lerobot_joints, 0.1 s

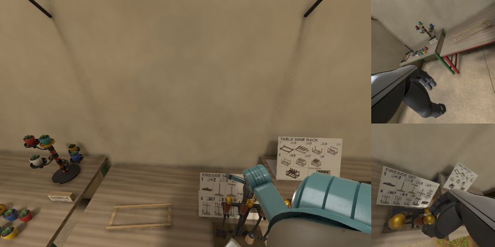R joints -22 10 36 120 0 -90 52, 197 -501 1084, -4 18 -98, 16 -97 -19, 35, tips 15 22 124, 22 72 125, 4 72 125. L joints -63 33 12 104 48 -8 -13, 95 420 983, 0 0 -100, -100 0 0, 49, tips 15 -15 124, 21 -79 126, 4 -79 125. Torso joints 626. Base. Head -41 33. Camera 80 -58 1705, 64 -55 -54, -65 -76 0
{"right_j1.pos": -22.3, "right_j2.pos": 10.2, "right_j3.pos": 36.0, "right_j4.pos": 119.8, "right_j5.pos": 0.2, "right_j6.pos": -90.3, "right_j7.pos": 51.9, "right_grip.pos": 37, "right_thumb_x.pos": 14.7, "right_thumb_y.pos": 21.7, "right_thumb_z.pos": 124.4, "right_index_x.pos": 21.6, "right_index_y.pos": 72.2, "right_index_z.pos": 124.9, "right_middle_x.pos": 3.7, "right_middle_y.pos": 71.6, "right_middle_z.pos": 125.3, "left_j1.pos": -63.2, "left_j2.pos": 33.1, "left_j3.pos": 11.8, "left_j4.pos": 104.3, "left_j5.pos": 48.2, "left_j6.pos": -8.0, "left_j7.pos": -13.1, "left_grip.pos": 52, "left_thumb_x.pos": 15.2, "left_thumb_y.pos": -14.7, "left_thumb_z.pos": 124.2, "left_index_x.pos": 21.0, "left_index_y.pos": -79.1, "left_index_z.pos": 125.6, "left_middle_x.pos": 4.2, "left_middle_y.pos": -79.2, "left_middle_z.pos": 125.4, "t1.pos": 626.4, "forward.pos": 0.0, "left.pos": 0.0, "turn_left.pos": 0.0, "pan.pos": -40.5, "tilt.pos": 32.6}

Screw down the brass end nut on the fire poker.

{"right_j1.pos": -31.8, "right_j2.pos": 17.3, "right_j3.pos": 35.9, "right_j4.pos": 119.6, "right_j5.pos": 17.0, "right_j6.pos": -77.5, "right_j7.pos": 33.7, "right_grip.pos": 38, "right_thumb_x.pos": 14.8, "right_thumb_y.pos": 21.2, "right_thumb_z.pos": 124.4, "right_index_x.pos": 21.6, "right_index_y.pos": 72.2, "right_index_z.pos": 124.9, "right_middle_x.pos": 3.7, "right_middle_y.pos": 71.6, "right_middle_z.pos": 125.3, "left_j1.pos": -63.0, "left_j2.pos": 33.1, "left_j3.pos": 11.6, "left_j4.pos": 104.1, "left_j5.pos": 48.1, "left_j6.pos": -8.0, "left_j7.pos": -13.2, "left_grip.pos": 51, "left_thumb_x.pos": 15.3, "left_thumb_y.pos": -14.2, "left_thumb_z.pos": 124.2, "left_index_x.pos": 21.0, "left_index_y.pos": -79.2, "left_index_z.pos": 125.5, "left_middle_x.pos": 4.2, "left_middle_y.pos": -79.3, "left_middle_z.pos": 125.3, "t1.pos": 627.5, "forward.pos": -0.2, "left.pos": 0.1, "turn_left.pos": 0.0, "pan.pos": -40.5, "tilt.pos": 32.6}
